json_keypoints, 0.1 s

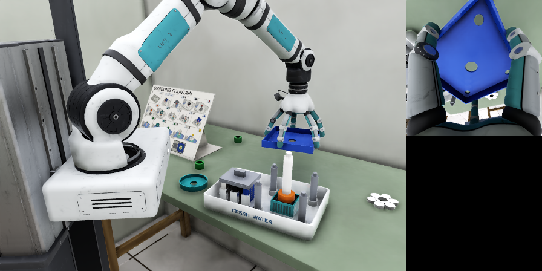R 570 366 144, 1 0 -100, 87 -49 1, 158, tips 0 -96 144, 86 -27 146, 53 76 145, -53 76 145, -86 -27 145. Base. Camera 256 -591 506, 0 94 -34, 100 -2 -4
{"arm": {"points": [568.6, 365.8, 264.4, 492.1, 409.7, 143.8, 647.0, 321.9, 145.0], "thumb": [0.0, -96.3, 143.7], "index": [85.6, -27.4, 145.6], "middle": [53.1, 75.8, 144.5], "ring": [-52.8, 76.1, 144.6], "little": [-85.8, -27.5, 145.2]}, "base": [0.0, 0.0, 0.000]}

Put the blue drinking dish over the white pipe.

{"arm": {"points": [559.2, 318.0, 290.2, 482.3, 362.4, 170.5, 635.0, 273.3, 169.9], "thumb": [0.0, -54.7, 152.0], "index": [34.7, -12.8, 149.7], "middle": [26.9, 28.0, 150.5], "ring": [-27.7, 28.2, 150.5], "little": [-32.2, -11.1, 148.8]}, "base": [-0.1, 0.1, 0.000]}
